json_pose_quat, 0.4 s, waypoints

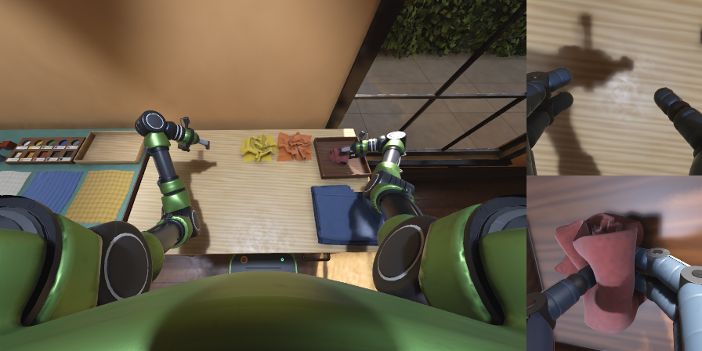R 638 -435 841, 28 31 -91, 0 -95 -33, 16, tips 0 -17 144, 12 16 146, -12 16 146. L 584 296 981, 31 0 -95, 0 -100 0, 71, tips 0 44 146, 12 -44 147, -12 -44 147. Base. Head 0 62. Camera 99 -1 1625, 47 0 -88, 0 -100 0
{"right": {"position": [0.638, -0.435, 0.841], "rotation": [0.163, -0.977, 0.024, -0.137], "gripper": 0.016, "thumb": [0.000, -0.017, 0.144], "index": [0.012, 0.016, 0.146], "middle": [-0.012, 0.016, 0.146]}, "left": {"position": [0.584, 0.296, 0.981], "rotation": [0.001, -0.988, 0.001, -0.156], "gripper": 0.071, "thumb": [0.000, 0.044, 0.146], "index": [0.012, -0.044, 0.147], "middle": [-0.012, -0.044, 0.147]}, "base": [0.000, 0.000, 0.000], "head": [-0.002, 1.082]}

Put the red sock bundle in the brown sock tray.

{"right": {"position": [0.639, -0.442, 0.843], "rotation": [0.149, -0.979, 0.022, -0.137], "gripper": 0.040, "thumb": [0.000, -0.030, 0.145], "index": [0.012, 0.028, 0.147], "middle": [-0.012, 0.028, 0.146]}, "left": {"position": [0.584, 0.297, 0.981], "rotation": [0.000, -0.988, 0.001, -0.156], "gripper": 0.072, "thumb": [0.000, 0.045, 0.146]}}
